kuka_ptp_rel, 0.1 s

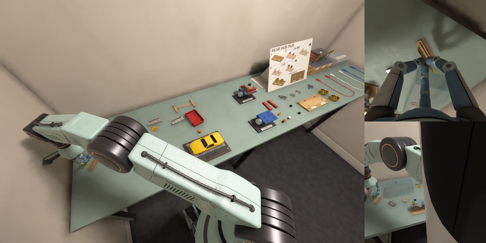R joints -46 61 46 -6 68 53, 464 492 72, 0 1 -100, 99 -10 0, 2, tips 0 -8 147, 10 5 148, -7 3 147. Torso joints 275. Base. Camera 41 180 697, 55 -25 -80, -41 -91 0

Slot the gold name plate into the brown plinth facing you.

PTP_REL {A1 -0.15, A2 -1.05, A3 -0.69, A4 0.04, A5 1.75, A6 -0.03}
GRIP(0.0)
